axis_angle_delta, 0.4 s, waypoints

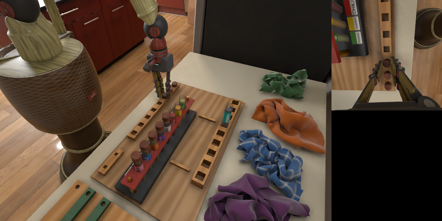R 529 75 56, 6 -1 -100, -98 21 -6, 25. Camera 759 -543 595, -25 67 -70, 95 31 -4

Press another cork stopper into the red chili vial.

position: 0.0 0.0 0.4; rotation: -0.46 0.87 0.18 0.1; gripper: 1.5
